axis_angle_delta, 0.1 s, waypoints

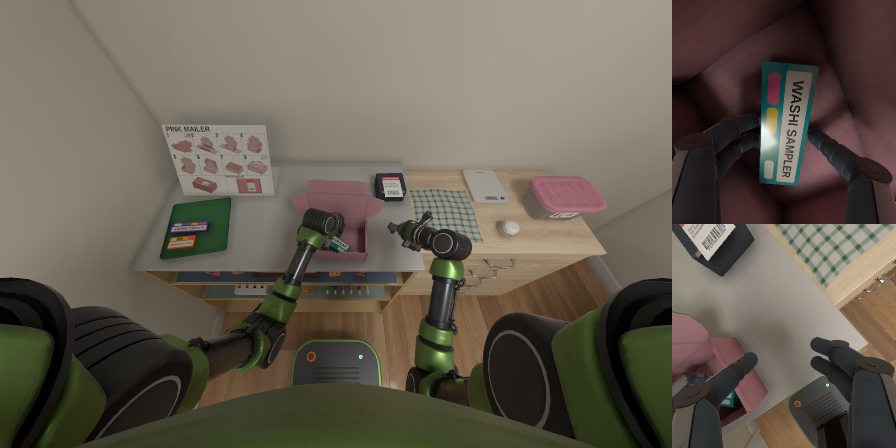R 486 -231 985, 41 -2 -91, -53 -82 -22, 58, tips 0 -38 145, 12 37 146, -12 37 147. L 529 10 879, 0 0 -100, 79 -61 0, 53, tips 0 35 145, 12 -35 146, -12 -35 146. Base. Head 0 57. Camera 102 -1 1670, 54 0 -84, 0 -100 0

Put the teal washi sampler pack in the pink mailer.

right position: 0.0 0.1 0.0; rotation: -0.30 0.44 0.85 0.5; gripper: 5.7; index: 0.0 0.0 0.0; middle: 0.0 0.0 0.1
left position: -0.2 0.0 2.8; gripper: 5.4; thumb: 0.0 0.1 0.0; index: 0.0 -0.1 0.0; middle: 0.0 -0.1 0.0
base: 0.0 0.0 0.0
head: 0.1 0.0
